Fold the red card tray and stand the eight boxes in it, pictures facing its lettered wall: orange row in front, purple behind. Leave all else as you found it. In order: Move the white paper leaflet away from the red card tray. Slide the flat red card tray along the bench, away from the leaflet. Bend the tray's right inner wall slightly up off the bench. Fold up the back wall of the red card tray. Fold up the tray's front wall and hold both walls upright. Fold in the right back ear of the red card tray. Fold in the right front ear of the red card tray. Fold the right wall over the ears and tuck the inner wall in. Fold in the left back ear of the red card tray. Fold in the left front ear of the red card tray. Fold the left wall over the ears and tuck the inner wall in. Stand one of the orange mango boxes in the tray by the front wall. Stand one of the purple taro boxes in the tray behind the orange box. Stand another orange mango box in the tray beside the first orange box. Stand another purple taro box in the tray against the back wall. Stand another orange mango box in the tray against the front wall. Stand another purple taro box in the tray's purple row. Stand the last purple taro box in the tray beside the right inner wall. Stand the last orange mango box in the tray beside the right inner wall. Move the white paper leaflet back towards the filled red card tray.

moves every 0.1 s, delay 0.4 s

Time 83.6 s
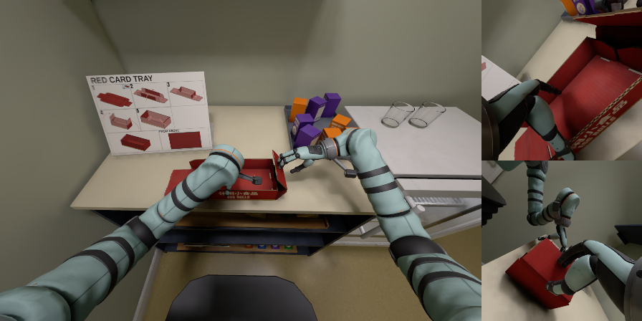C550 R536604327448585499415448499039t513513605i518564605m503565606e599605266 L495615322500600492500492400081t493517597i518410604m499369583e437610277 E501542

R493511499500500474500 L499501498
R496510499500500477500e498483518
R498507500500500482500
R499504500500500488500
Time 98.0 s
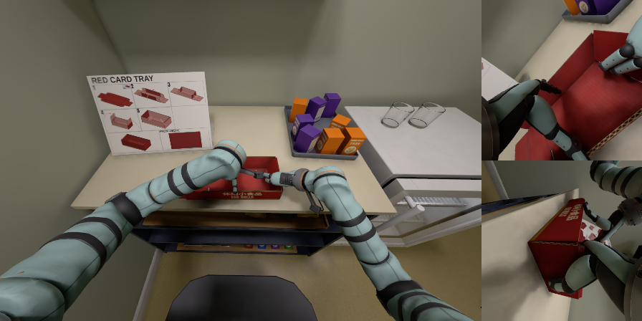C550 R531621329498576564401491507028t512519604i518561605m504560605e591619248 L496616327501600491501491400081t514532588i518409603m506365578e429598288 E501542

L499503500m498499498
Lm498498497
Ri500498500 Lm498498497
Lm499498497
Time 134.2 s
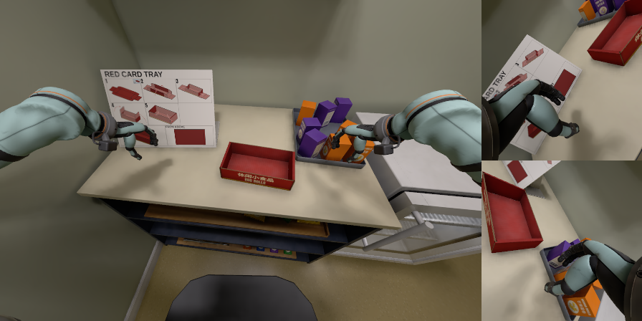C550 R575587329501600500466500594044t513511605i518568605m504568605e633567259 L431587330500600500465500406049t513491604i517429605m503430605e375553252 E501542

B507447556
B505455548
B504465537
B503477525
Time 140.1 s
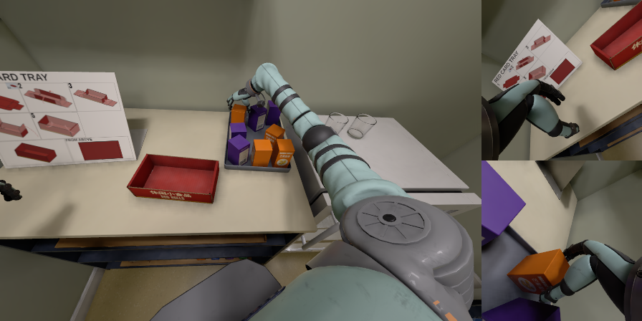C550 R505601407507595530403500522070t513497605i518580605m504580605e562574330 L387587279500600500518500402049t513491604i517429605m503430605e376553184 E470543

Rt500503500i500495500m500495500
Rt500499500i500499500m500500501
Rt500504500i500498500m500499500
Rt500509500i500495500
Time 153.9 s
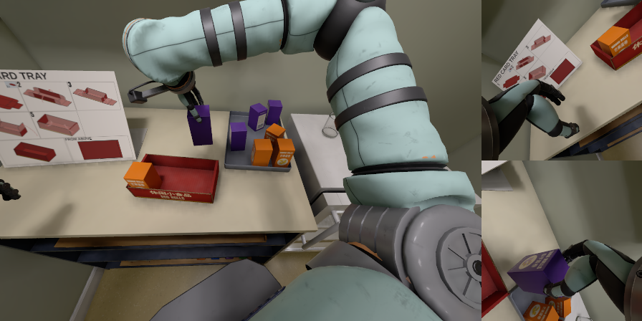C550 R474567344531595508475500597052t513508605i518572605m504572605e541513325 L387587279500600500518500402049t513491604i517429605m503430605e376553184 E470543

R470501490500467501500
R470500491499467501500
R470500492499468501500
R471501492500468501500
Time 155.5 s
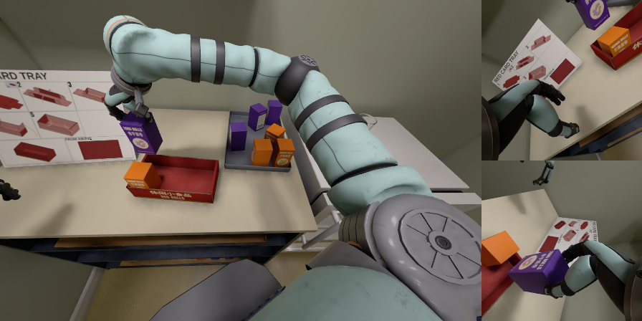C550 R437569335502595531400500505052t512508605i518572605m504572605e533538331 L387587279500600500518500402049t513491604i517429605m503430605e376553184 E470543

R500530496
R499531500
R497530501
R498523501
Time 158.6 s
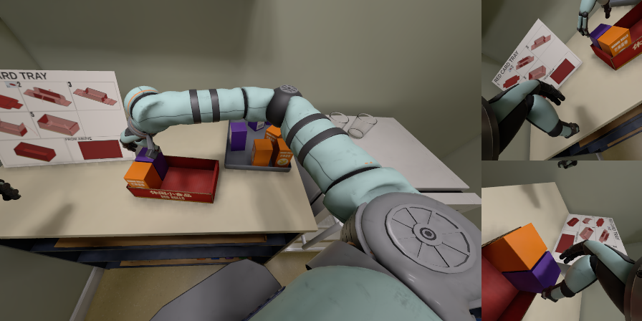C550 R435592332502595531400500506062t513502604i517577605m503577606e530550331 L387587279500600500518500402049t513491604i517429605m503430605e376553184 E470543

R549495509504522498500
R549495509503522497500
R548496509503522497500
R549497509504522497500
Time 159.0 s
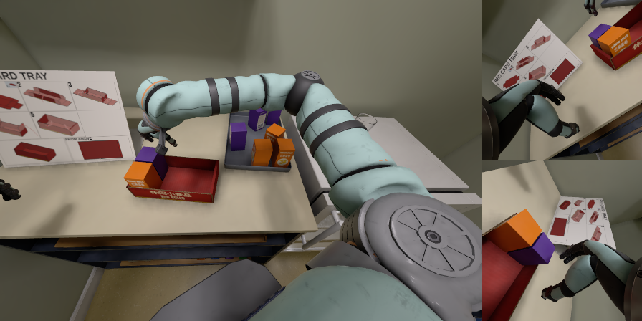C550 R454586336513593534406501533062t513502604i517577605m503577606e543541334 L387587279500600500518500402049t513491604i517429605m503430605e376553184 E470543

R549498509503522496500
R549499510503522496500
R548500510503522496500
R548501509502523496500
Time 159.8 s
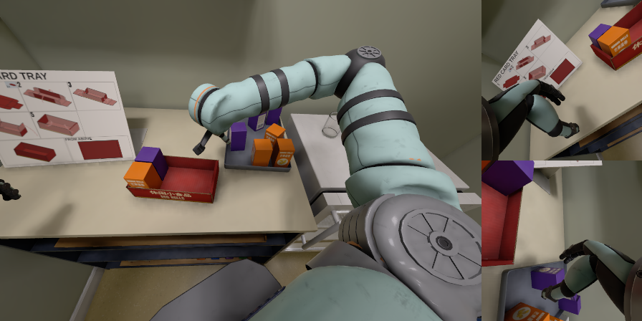C550 R493585344539588527442501582062t513502604i517577605m503577606e562530331 L387587279500600500518500402049t513491604i517429605m503430605e376553184 E470543

R546503509501520495500
R528501505501513497500
R510499502
R502499500500501499500
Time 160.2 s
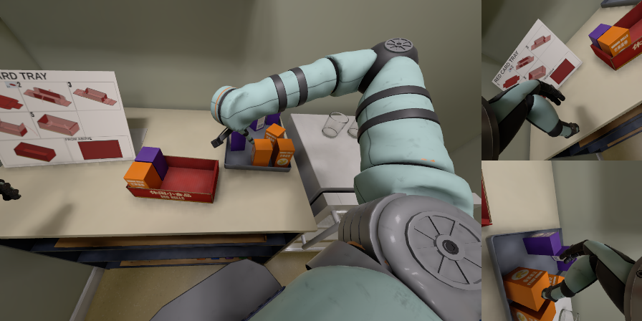C550 R517586349551585512476500597062t513502604i517577605m503577606e573526327 L387587279500600500518500402049t513491604i517429605m503430605e376553184 E470543

hold
R500501499t500497500i500503500m500503500
R500514498500501500500
R499527498500502500500i500503500
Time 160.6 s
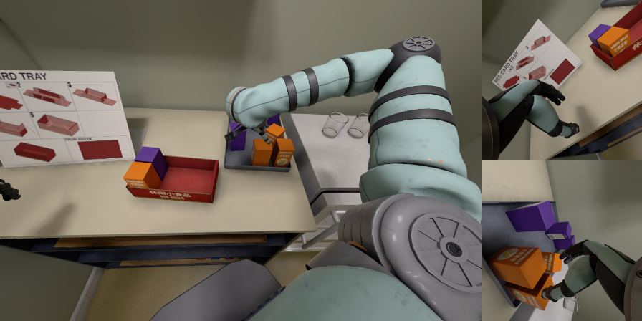C550 R527587351555583505491500600062t513502604i517577605m503577606e576525326 L387587279500600500518500402049t513491604i517429605m503430605e376553184 E470543

R499530498
R500527498
R501515499
hold
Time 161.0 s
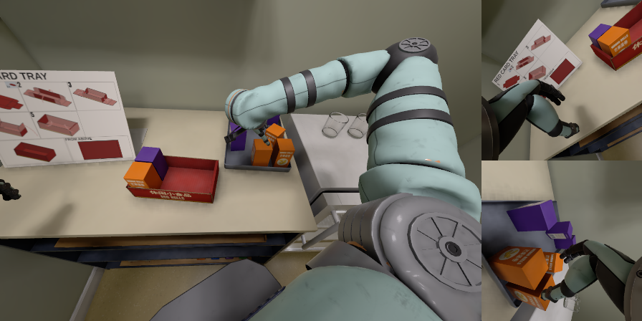C550 R527591351556583504493500600067t513499604i517579605m503579606e573528328 L387587279500600500518500402049t513491604i517429605m503430605e376553184 E470543

hold
hold
hold
hold
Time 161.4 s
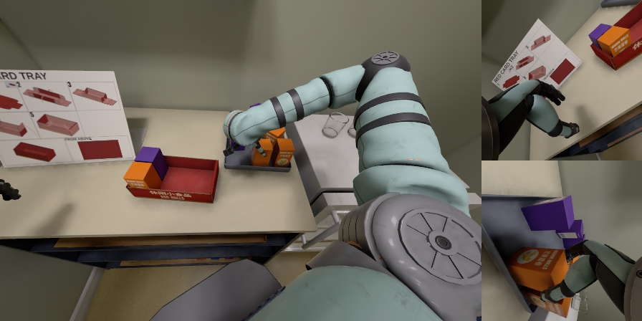C550 R527601350556583503493500600068t513499604i518580606m503580606e572532329 L387587279500600500518500402049t513491604i517429605m503430605e376553184 E470543

hold
R500499500
hold
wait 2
Rt500505500i500496500m500496500
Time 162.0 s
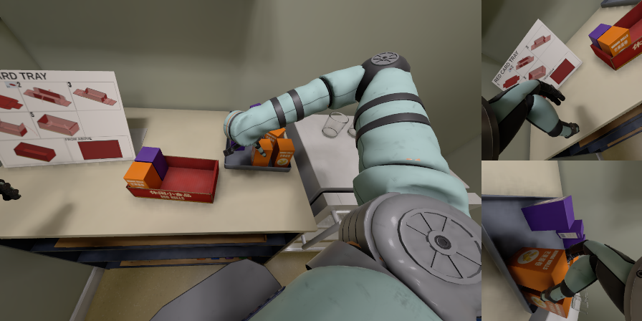C550 R526601351556583503493500600068t513499604i518580606m503580606e572532329 L387587279500600500518500402049t513491604i517429605m503430605e376553184 E470543

hold
Rt500505500i500496500m500495500
Rt500505500i500496500m500495500
Rt500505500i500496500m500495500
Rt500505500i500496500m500495500
Rt499500500i500496500m500500499
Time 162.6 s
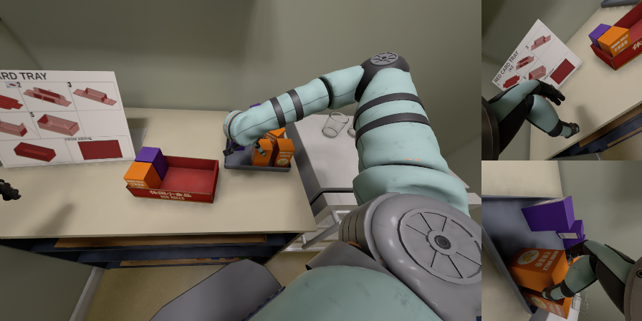C550 R526601351556583503493500600060t513503604i517576605m503576606e571532330 L387587279500600500518500402049t513491604i517429605m503430605e376553184 E470543

Ri500501500m500500499
Rt500505500i500499500m500498500
Rt501510500i500496500m500496500
R501487499i500495500
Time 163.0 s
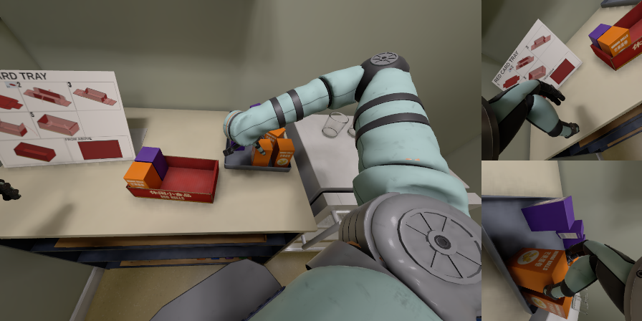C550 R526601351556583504493500600054t513506604i517573605m503572606e571532330 L387587279500600500518500402049t513491604i517429605m503430605e376553184 E470543

R500466499i500495500
R500452499
R501448499i500495500
R497450497500498499500
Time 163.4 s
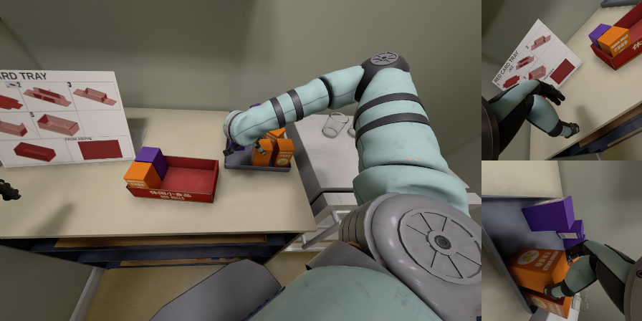C550 R526600351556583503493500600052t513507605i517572605m503572605e571532330 L387587279500600500518500402049t513491604i517429605m503430605e376553184 E470543

R490452495501495499500
R479463490501489500500
R466478485501482501500
R458490481502477501500
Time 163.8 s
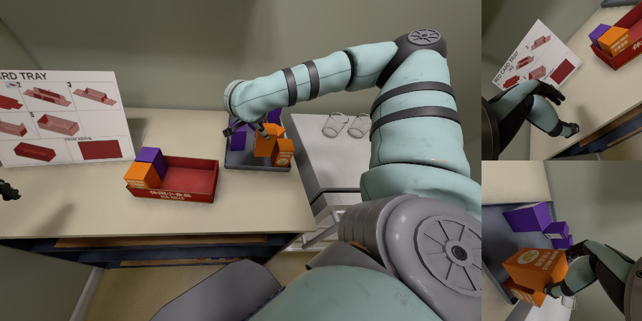C550 R526578350556583504492500600052t513508605i518572606m503572605e575520325 L387587279500600500518500402049t513491604i517429605m503430605e376553184 E470543

R456497479502475501500e476507510
R456500479501475501500e475511511
R456501479501475501500e475511510
R456501478502474502500e476515510
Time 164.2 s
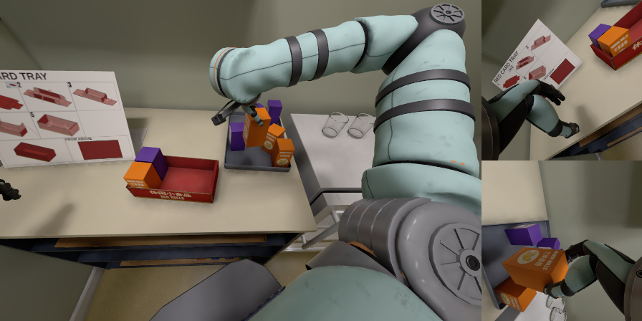C550 R514567346553583517472498596052t513508605i518572606m503572605e572516324 L387587279500600500518500402049t513491604i517429605m503430605e376553184 E470543

R457501477501474502500
R458501477501474502500
R458501477501473503500
R458501477501473503500
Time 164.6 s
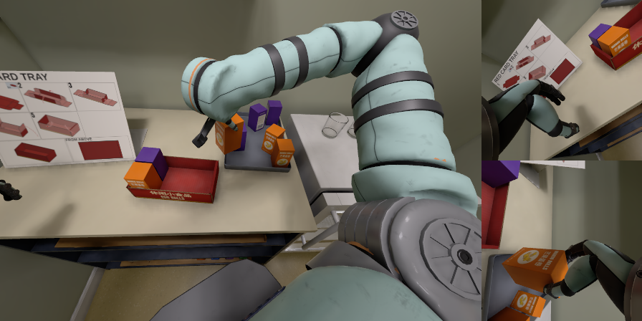C550 R492568336540582540434495575052t513508605i518572606m503572605e558520328 L387587279500600500518500402049t513491604i517429605m503430605e376553184 E470543

R459501477500473503500
R459501476500472503500
R459501476500473503500
R469500482500479503500t499508500
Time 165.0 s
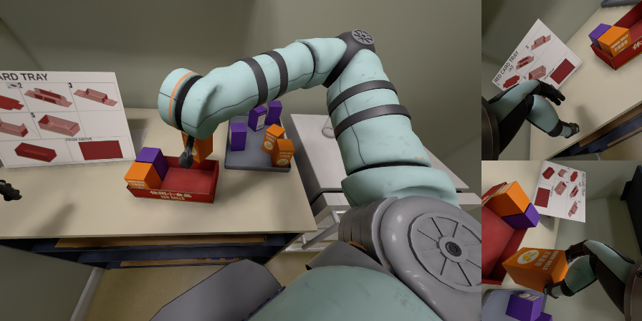C550 R472568327519582554410492544052t513508605i518572606m503572605e549528331 L387587279500600500518500402049t513491604i517429605m503430605e376553184 E470543

R486500492500489502500
R498500498
hold
hold
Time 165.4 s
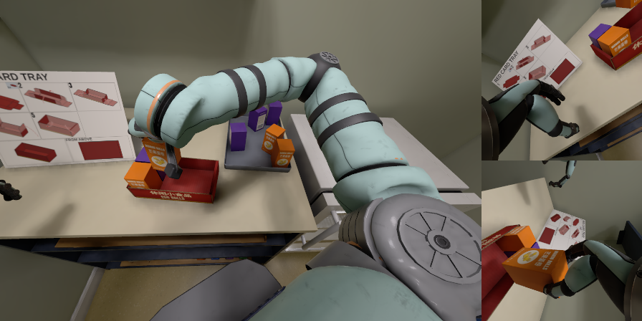C550 R454569317496582556401490508052t513508605i518572606m503572605e541536333 L387587279500600500518500402049t513491604i517429605m503430605e376553184 E470543

hold
hold
hold
R502499499
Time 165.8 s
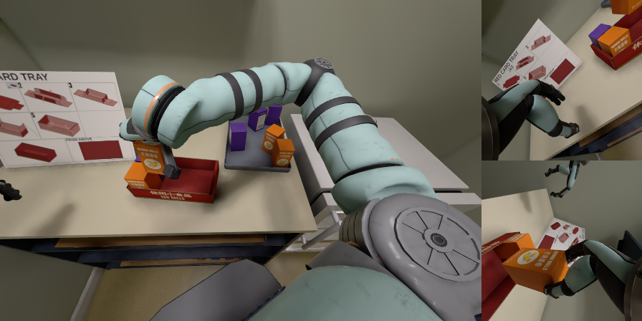C550 R453569317493582556401489505052t513507605i518572606m503572605e541537333 L387587279500600500518500402049t513491604i517429605m503430605e376553184 E470543

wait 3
R503512499
R503526499501500501500
R501531499
R498530499
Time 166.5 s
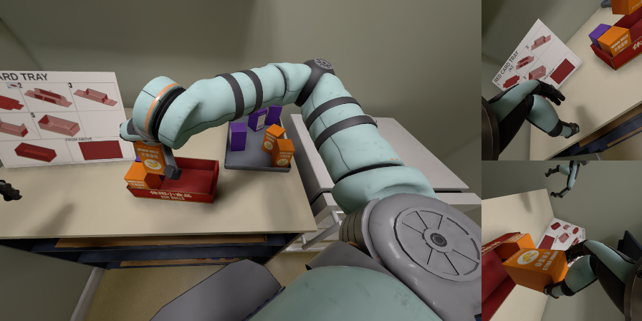C550 R454569317493582556401489505052t513507605i518572606m503572605e541538333 L387587279500600500518500402049t513491604i517429605m503430605e376553184 E470543

R498529498
R499530497
R498530496
R497528494
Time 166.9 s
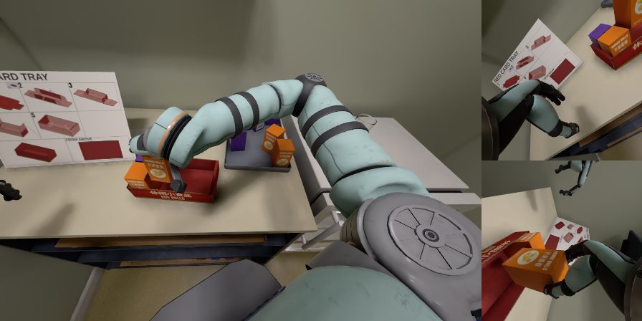C550 R453581317493582557401488505052t513507605i518572606m503572605e541545334 L387587279500600500518500402049t513491604i517429605m503430605e376553184 E470543

R498522495
R500515498
R501507499
hold
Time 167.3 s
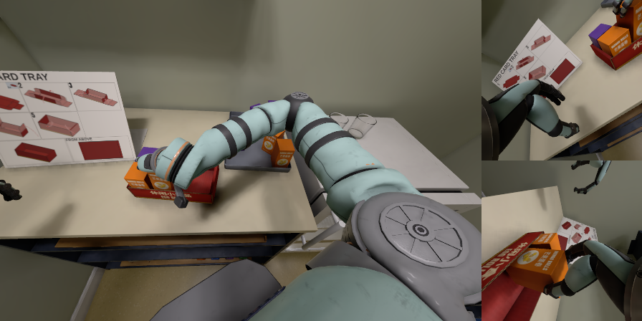C550 R452596315493582557401488505052t513507605i518572606m503572605e538558333 L387587279500600500518500402049t513491604i517429605m503430605e376553184 E470543

hold
R502499500t500504500i500498500m500498500
Rt501500500i500499500m500499500
R503499499t500499500i500501500m500501500
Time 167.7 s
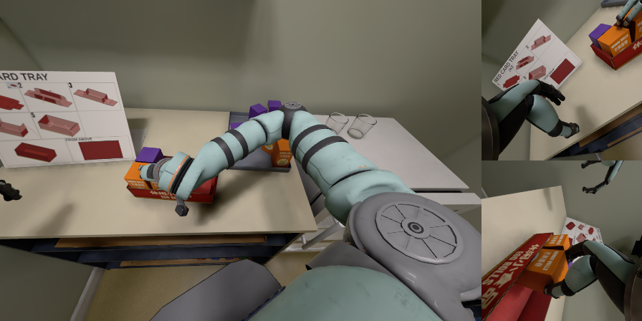C550 R451601315493582557401488505052t512508605i518572606m503572605e537561332 L387587279500600500518500402049t513491604i517429605m503430605e376553184 E470543

R503498499t500498500i500502500m500502500
R502493500t500498500i500503500m500503500
R501486500t500497500m500503500
R501478499t500498500i500502500
R502473501499501500500
R510474512497508502500
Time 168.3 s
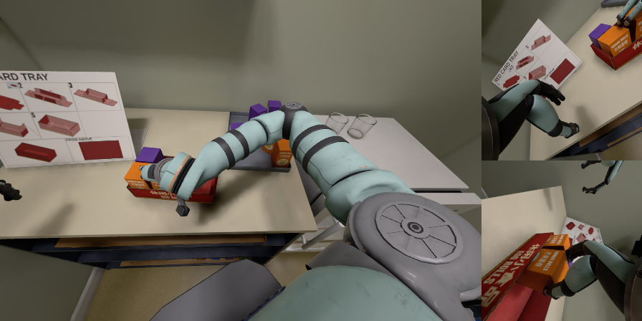C550 R452601315493582557401488505055t513506605i518573605m503573605e538561332 L387587279500600500518500402049t513491604i517429605m503430605e376553184 E470543

R520479524494517504500t500499500
R527487533492523505500e523488503
R531492538491527506500t500499500
R533494539490528506500
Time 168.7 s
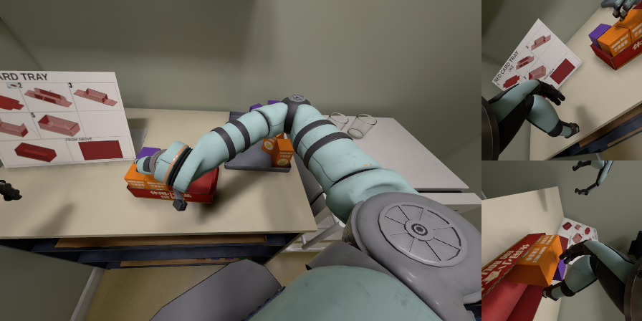C550 R452593315493582556401488506060t512504605i518576606m503576605e538556333 L387587279500600500518500402049t513491604i517429605m503430605e376553184 E470543

R533494539490528506500
R533494540491528506500
R533495540491528506500
R533496539492527507500
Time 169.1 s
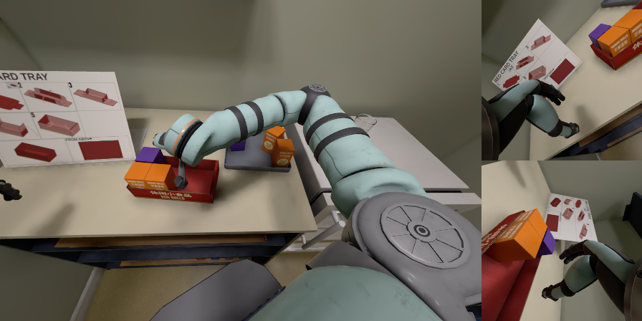C550 R464587330505589545412483544061t512503605i518576606m503576605e551549334 L387587279500600500518500402049t513491604i517429605m503430605e376553184 E470543

R533496539493527508500
R534497539495527509500
R534498539496528509500
R534498539497528509500
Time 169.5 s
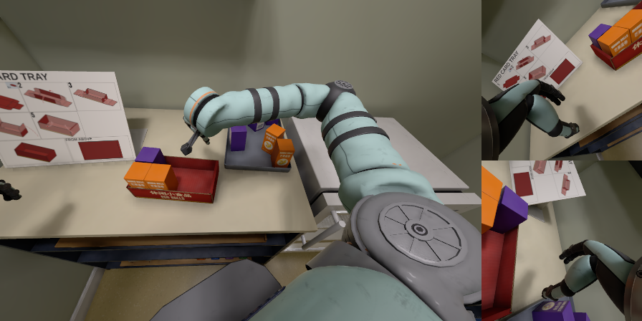C550 R478585348511596527439486578061t512503605i518576606m503576605e563547334 L387587279500600500518500402049t513491604i517429605m503430605e376553184 E470543

R534498539498527510500
R534499538499527511500
R534501537500527511500
R534501537501527511500
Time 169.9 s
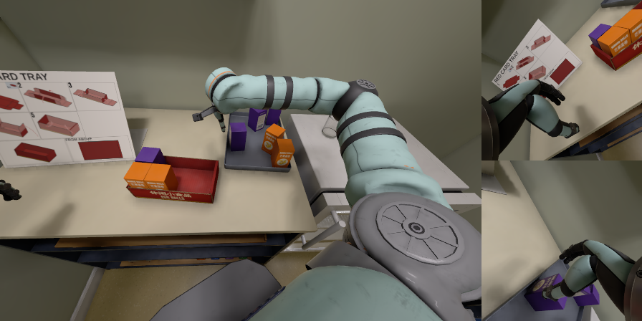C550 R492585365506599514479488597061t512503605i518576606m503576605e571545332 L387587279500600500518500402049t513491604i517429605m503430605e376553184 E470543

R534501537502528511500
R534502537503528511500
R533501537503527511500
R533501537503527511500
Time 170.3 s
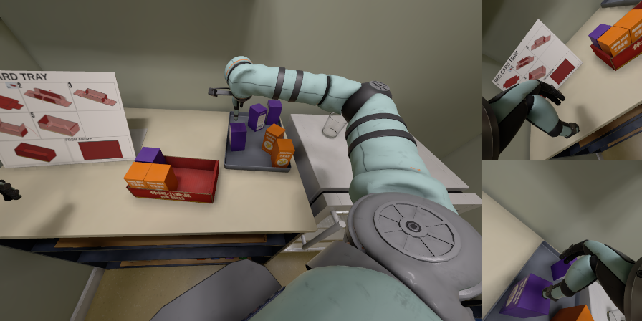C550 R505585380496599511517490598061t512503605i518576606m503576605e575545330 L387587279500600500518500402049t513491604i517429605m503430605e376553184 E470543

R531502534503526510500
R519501520502516506500
hold
hold
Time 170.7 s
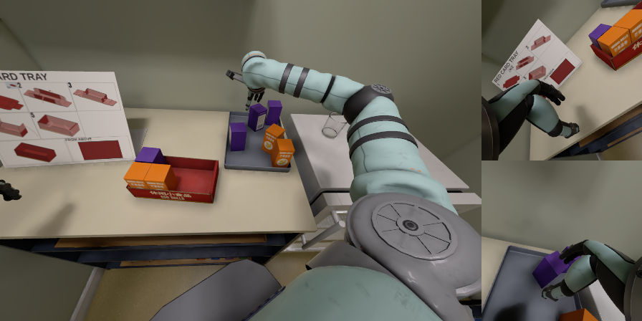C550 R519586398484597517557495582061t512503605i518576606m503576605e576547330 L387587279500600500518500402049t513491604i517429605m503430605e376553184 E470543

hold
hold
hold
R499498499
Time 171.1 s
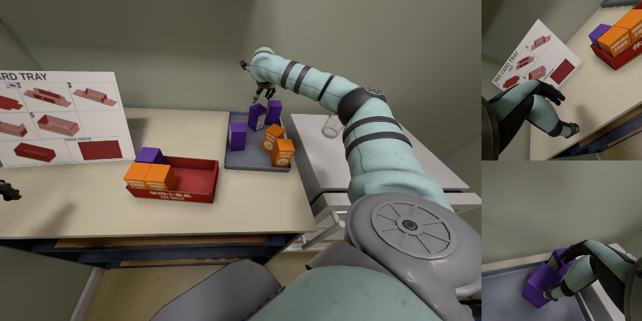C550 R527587408479595523576501565061t512503605i518576606m503576605e574548331 L387587279500600500518500402049t513491604i517429605m503430605e376553183 E470543

hold
hold
hold
R500513502500504500500t500496500i500504500m500504500
